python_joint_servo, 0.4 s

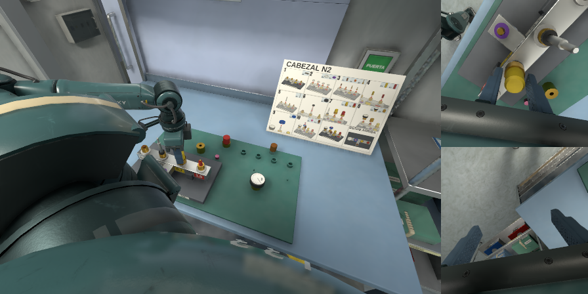R joints 117 56 -94 121 -68 97 -114, 358 -214 330, 0 0 -100, 0 100 0, 110. L joints 99 106 -115 126 -102 79 165, 261 440 116, -1 0 -100, 61 80 0, 37. Torso joints 493. Base. Head 47 46. Camera 84 59 563, 47 51 -72, 73 -68 0
right.servo_j([2.036, 0.985, -1.648, 2.117, -1.189, 1.702, -1.995])
right.gripper.move(0.110)
left.servo_j([1.732, 1.850, -2.014, 2.205, -1.782, 1.374, 2.878])
left.gripper.move(0.037)
torso.move(0.493)
base.move(0.000, 0.000, 0.000)
head.move(0.823, 0.799)

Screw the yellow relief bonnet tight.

left.servo_j([1.725, 1.841, -2.009, 2.204, -1.783, 1.378, 2.871])
left.gripper.move(0.016)
